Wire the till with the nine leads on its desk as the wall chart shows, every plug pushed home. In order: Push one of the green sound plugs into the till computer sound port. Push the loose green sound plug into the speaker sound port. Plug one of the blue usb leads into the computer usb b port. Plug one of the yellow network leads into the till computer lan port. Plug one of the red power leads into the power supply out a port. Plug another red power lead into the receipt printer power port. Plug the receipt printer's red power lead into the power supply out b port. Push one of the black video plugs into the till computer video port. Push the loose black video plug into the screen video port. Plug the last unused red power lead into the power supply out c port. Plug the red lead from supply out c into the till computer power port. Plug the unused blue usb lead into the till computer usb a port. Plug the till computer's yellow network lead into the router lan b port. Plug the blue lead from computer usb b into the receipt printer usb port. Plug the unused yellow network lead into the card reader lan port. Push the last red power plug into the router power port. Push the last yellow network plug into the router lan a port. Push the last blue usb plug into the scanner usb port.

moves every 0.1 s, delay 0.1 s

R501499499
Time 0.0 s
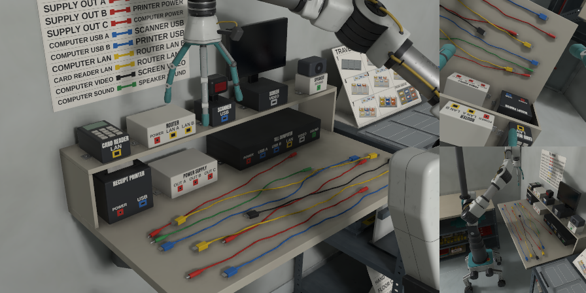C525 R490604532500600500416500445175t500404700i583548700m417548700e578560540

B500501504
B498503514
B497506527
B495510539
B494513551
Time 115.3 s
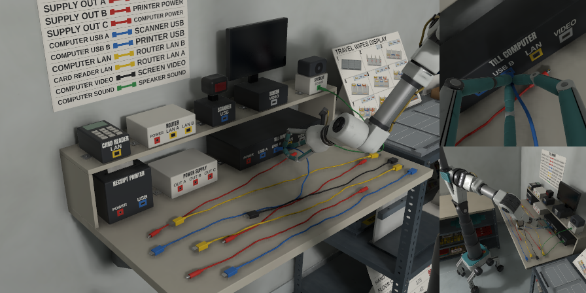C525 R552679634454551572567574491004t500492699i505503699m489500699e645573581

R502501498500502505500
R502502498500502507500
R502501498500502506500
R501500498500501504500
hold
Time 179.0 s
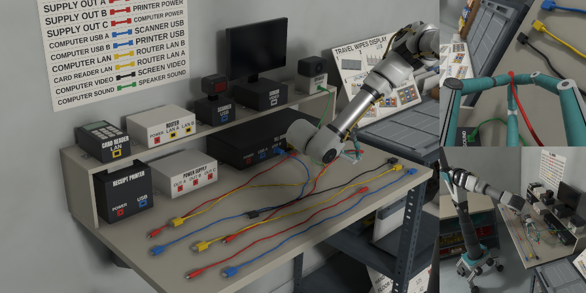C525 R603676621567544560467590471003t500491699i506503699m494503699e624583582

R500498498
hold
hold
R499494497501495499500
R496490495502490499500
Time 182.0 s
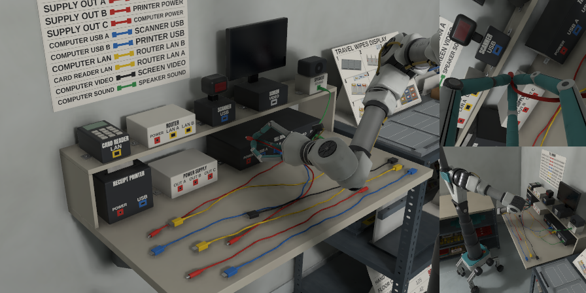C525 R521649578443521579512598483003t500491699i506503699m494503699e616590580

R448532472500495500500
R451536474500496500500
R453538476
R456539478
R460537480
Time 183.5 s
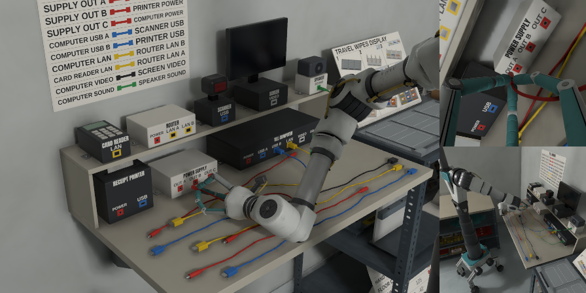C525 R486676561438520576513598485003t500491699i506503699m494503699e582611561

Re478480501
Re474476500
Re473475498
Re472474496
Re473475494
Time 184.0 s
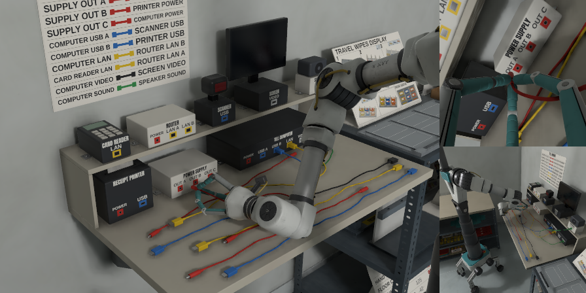C525 R486676561437520575513598485003t500491699i506503699m494503699e571601561

Re480482495
hold
R501499499
hold
hold
hold
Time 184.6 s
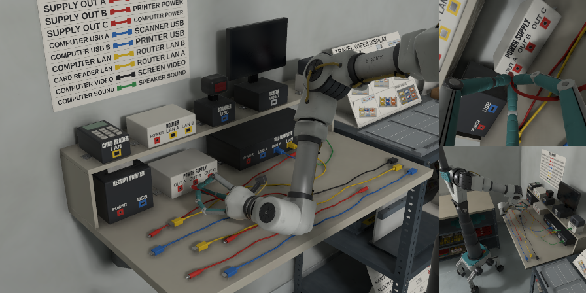C525 R486676561438520575513598485003t500491699i506503699m494503699e565596559

R496506503e504507500
R492513507e508515498
R491517510e512520498
R491515509e513520498
R495509505
R498504502
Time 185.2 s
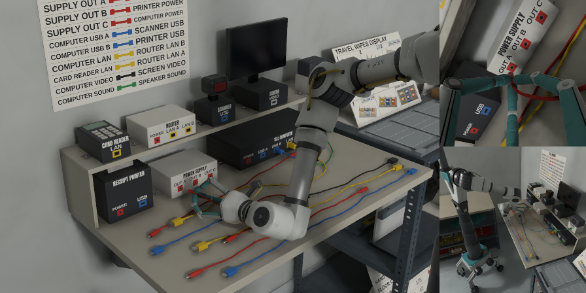C525 R482682565438520576513598485003t500491699i506503699m494503699e569604558

hold
hold
hold
R497495503499502498500e504501502
R492493507497505497500e507501504
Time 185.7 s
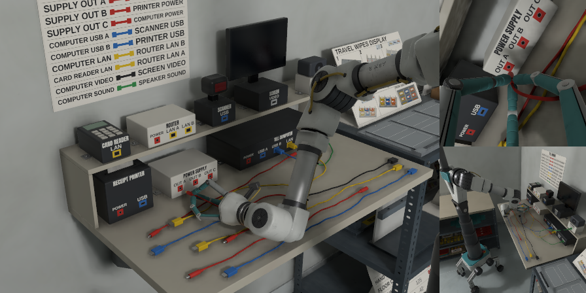C525 R482683566438521576513598484003t500491699i506503699m494503699e570604558

R490493510497505496500e507503504
R491495508498504497500e505503502
R495497505e504502501
hold
hold
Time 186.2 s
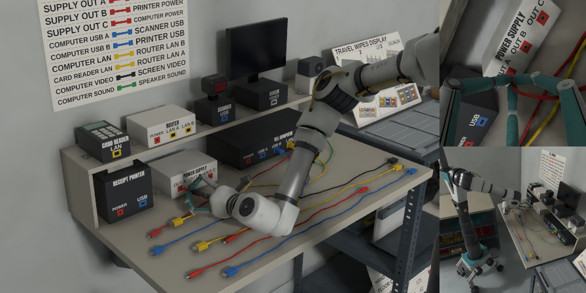C525 R479681569443525578516597480003t500491699i506503699m494503699e572605559

hold
R499499499
R498500500
R498501500
R498501500
R498500500
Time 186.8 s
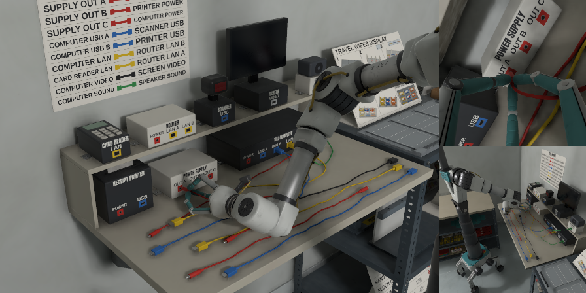C525 R478682570443525578516597480003t500491699i506503699m494503699e571605558

R498500500
R498501501
R499503501500499501500
R500504501501496502500e508507502
R502505501503493504500e514511503
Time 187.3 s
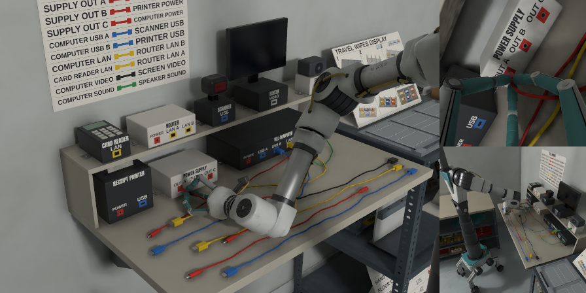C525 R477683571443525578516597480003t500491699i506503699m494503699e571606558

R502504502503494504500e513510503
hold
Rt500501501i499500501m502500501
hold
Ri498499501m504498501
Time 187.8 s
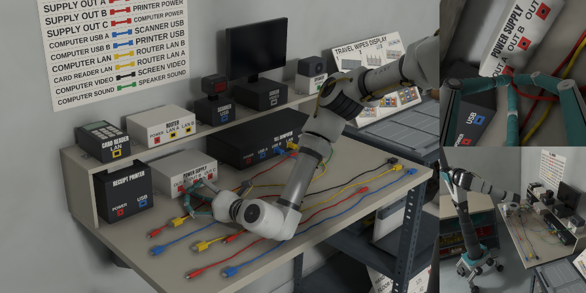C525 R477684571437521575513598484004t500491700i507504700m493505700e575609559

Rt500501501i496497500m505496500
Rt500505501i491493496m510493496
Rt500507499m508493496
Rt500508498i492494496m505494497
Rt500509496m504494497
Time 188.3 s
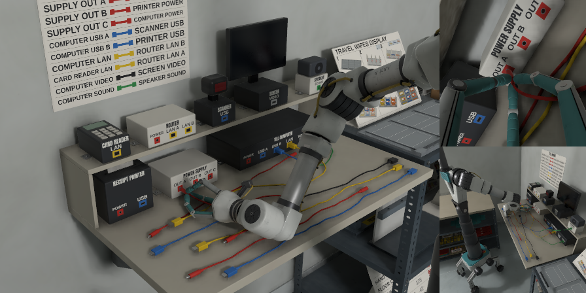C525 R478684571437520575513598484003t500492701i506504701m494504701e575609559

Rt500508497m503494497
Rt500506497i493493496
hold
hold
hold
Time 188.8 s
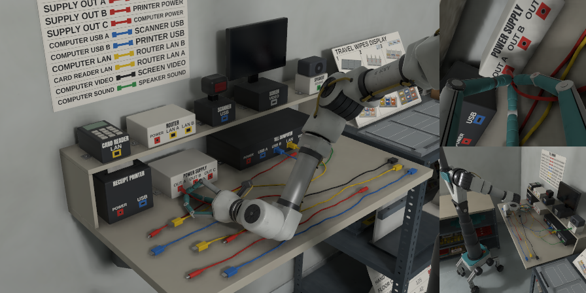C525 R478684571437520575513598484003t500492700i506504700m492504701e575609559

hold
R499497502t500503499i495496495m509496494
R499496504t500505498i492494493m512495492
R498495505t500507498i491493493m514494492
R497497506t500508498i487490492m516491491
R496498506t500509499i483488492m518488492
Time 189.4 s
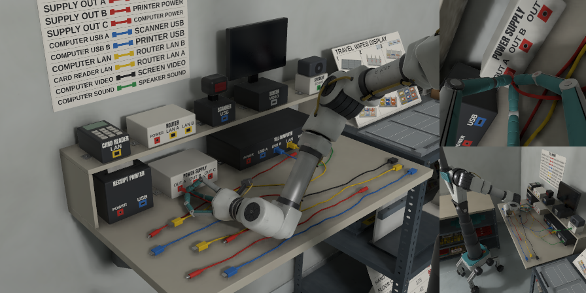C525 R477684572437520575513598484003t500492699i507504698m495505697e575608559

R496498507t500511499i480486492m519486492
R495498508
R494499510
R494499510t500503498i494499499m502497500
Rt500505496i491498498m503496499
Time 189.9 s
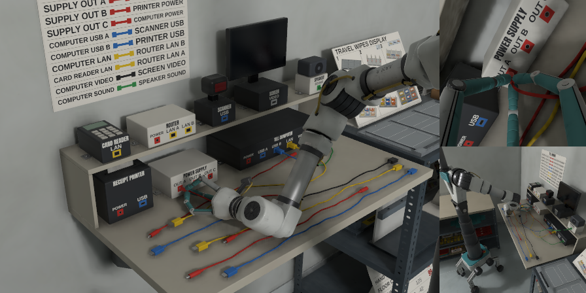C525 R477683572436520575513598484002t500491701i507502699m496503698e576608560

Rt500507495i487497496m505494498
Rt500508496i484494494m508491496
Rt500509498i482491493m511489495
Rt500509500i480487491m514486493
hold
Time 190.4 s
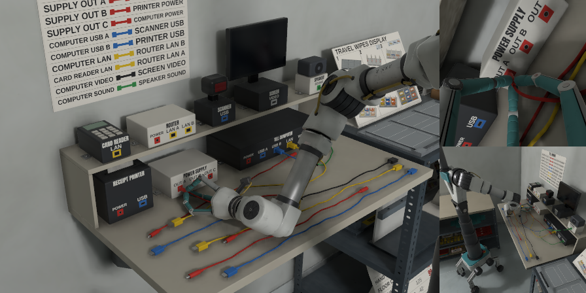C525 R477684573437521574513598484002t500493698i505505699m493504699e576608560

R496498506
R498498504t500502500i499495498m507498498
R499499502t500503500i499492498m512498497
R500499500t500504499i498490496m516497495
Rt500505498i494487494m520494493
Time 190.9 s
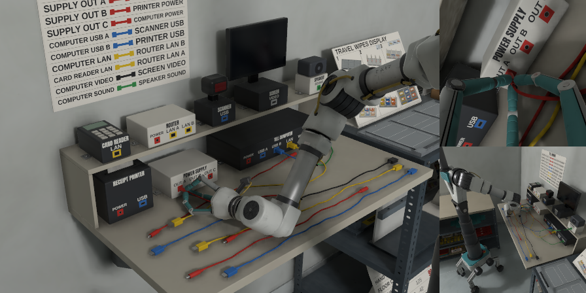C525 R477684573437521575513598484003t500492700i507502699m493505699e576608560

Rt500506498i489488493m522491491
Rt500506498i484495494m523487489
hold
Rt500501500i493511502m500494498
Rt500497500i491514502m498497499
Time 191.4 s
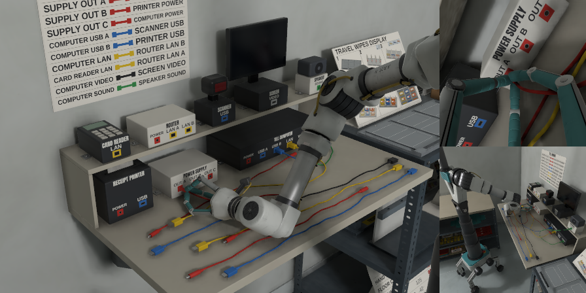C525 R477684573437521575513598484003t500493699i508494697m497505699e575608560

Rt500492500i505512501m490502499
Rt500492500i512510499m490508499
R499500500i513502497m491512499
Ri508498499m498507500
Ri498498502m503498501
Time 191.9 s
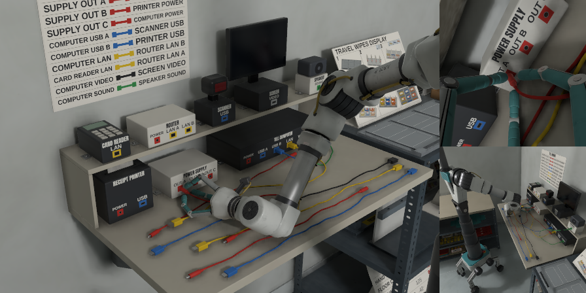C525 R477684573437521575513598484024t500485700i519504696m485514698e575608560

Ri494501503m504494502
Ri493502502m503494501
Ri496502501
hold
Rm500499500
hold
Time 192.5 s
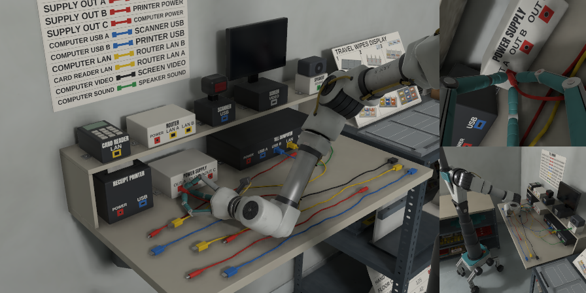C525 R477684573437521575513598484016t500485700i512506699m488507699e575608560

hold
R501499498499500499500
R501500497498500498500
R502500497497500497500
R502500497497500498500
R502499498498500498500
hold
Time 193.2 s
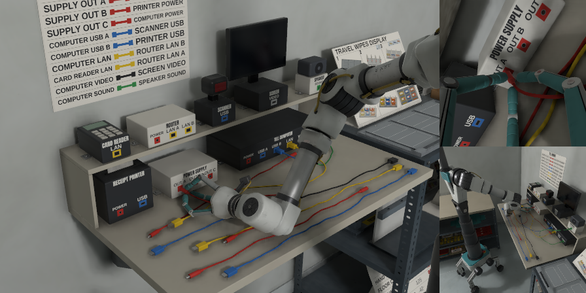C525 R477684572438525574516597481015t500485700i512506699m488507699e576607560

hold
hold
Rt500507500i494497500m506497500
hold
Rt500505500m505497500
Rt500502500i498499500m503498500
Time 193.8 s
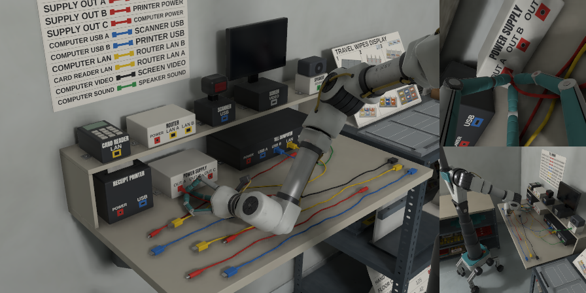C525 R477684572438526574517597480004t500491700i507504700m493504700e576607561

Rt500502499i496499500m504497499
Rt500503499i495498500m506496499
Rt500504498i493498499m507495498
Ri492497498m509494497
Rt500504499i492497497m510494496
Rt500504499i491497496m511493495
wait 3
R500498499501500501500
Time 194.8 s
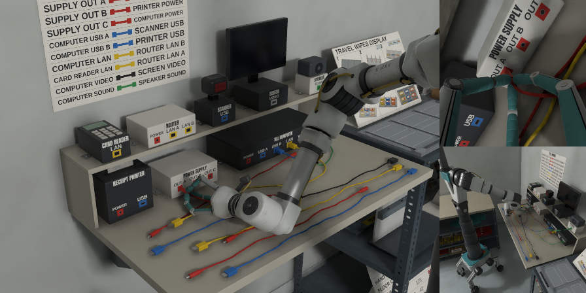C525 R477684572438526574517597480003t500491699i506503700m494503700e576607561

R499499498502500502500
R499499498503500503500
R499499498503500503500
R500498498503500502500
R500498499
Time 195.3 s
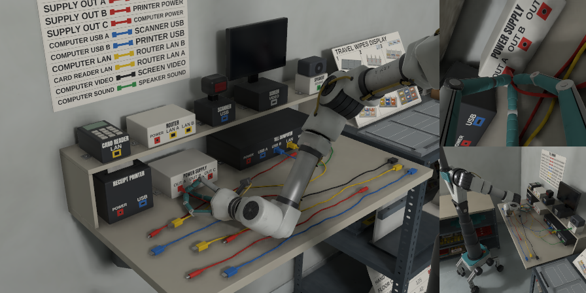C525 R477684572437522575514598483003t500491699i506503700m494503700e576608560

hold
R500499499
hold
Rt500503500i496498497m504498497
Rt500506500i493496495m507497495
Rt500508500i490495493m510496493
Rt500510499i487493492m514494492
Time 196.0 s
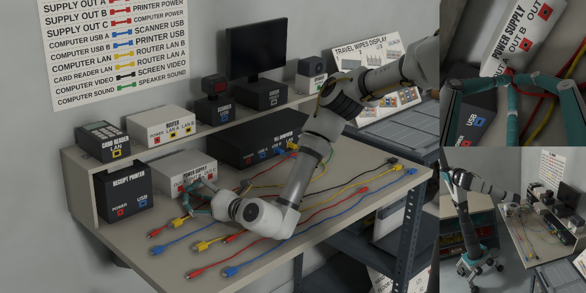C525 R477684572437520575513598485003t500492700i506504699m493504699e575609559

Rt500511497i484492492m517491491
Rt500512495i481490492m520489491
hold
hold
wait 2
R499499500
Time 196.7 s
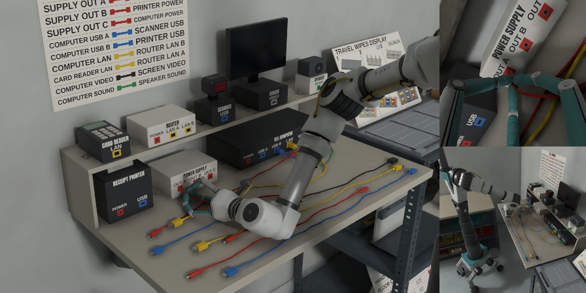C525 R477684572437520575513598485002t500493700i506504698m494504698e575609559

R498499502
R497498504
R497498505
R496498507
R495498508
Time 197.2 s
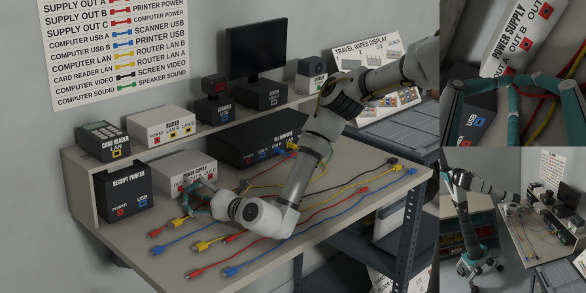C525 R476684572437521575513598485002t500493700i506504698m494505698e575609559

hold
Rt500500499i495496499m506494499
Ri492493499m509491499
Rt500501499i489491498m512489497
Rt500503500i486489496m515487495
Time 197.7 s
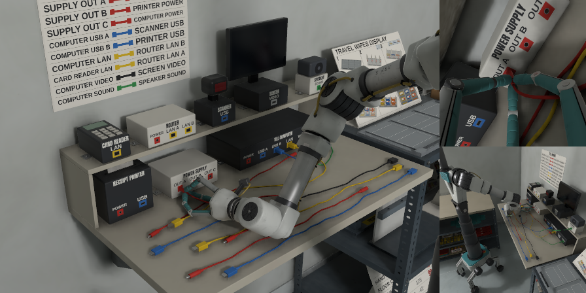C525 R476684573437521575514598484003t500492699i506503700m493504700e575609559

Rt500506500i483489493m518486491
R498497504t500508500i480489490m520487489
R499497503
R499497501
R500497500t500505498i495500496m506499496
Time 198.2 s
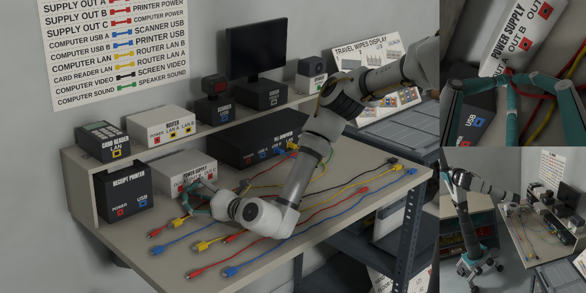C525 R476684572437521575514598484002t500491701i506502700m494502700e575609559

R500497500t500508496i493500494m508500494
Rt500510494i492500494m509500494
Rt500510494i488497493m513496492
Rt500509496i485492493m516491492
Rt500508499i482488493m519486492
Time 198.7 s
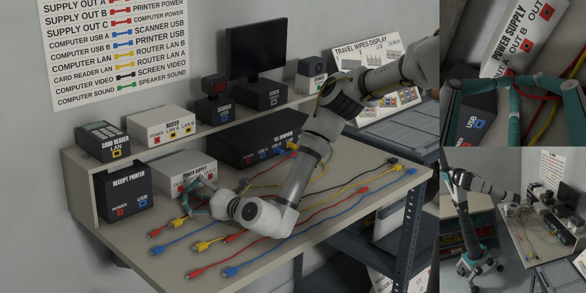C525 R476684573437520575513598485003t500495697i506506697m494507698e575609559

Rt500485500i507504500m493504500
Rt500487498i513509499m487509499
Rt500491496i510510497m490510497
Rt500482500i507505500m493505500
Rt500478503i501499503m500498503
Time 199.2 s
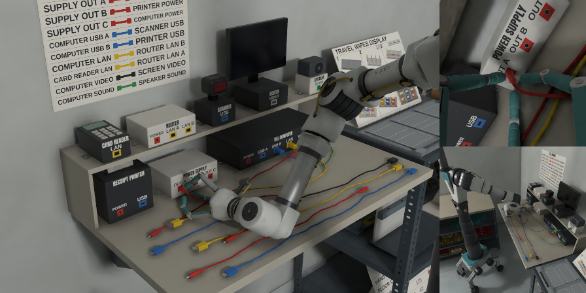C525 R476684573437520575513598485024t500481695i514511695m485512696e575609559

Ri500497504m501496504
Rt500493502m503496502
Ri498498501
hold
hold
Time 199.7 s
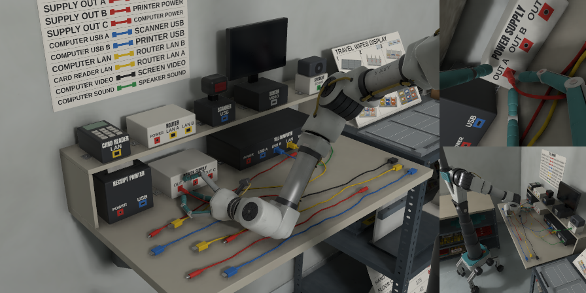C525 R476684573437521575513598484035t500460699i513508699m486508699e575609559

hold
R505490494
R510482488e503491507
R517476479
R523475472
R529476465
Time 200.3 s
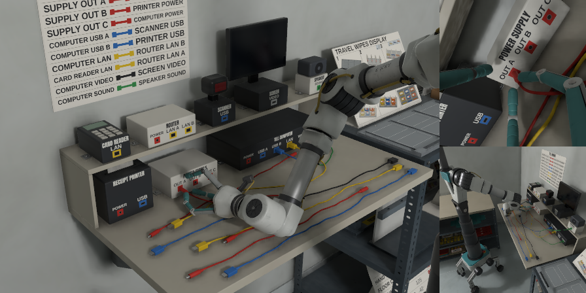C525 R479680569437521575513598484035t500460699i513508699m487508699e576607561

R533476461
R535476459e514510502
R536475458e515514500
R536476457e519520497
R535475458e520523494
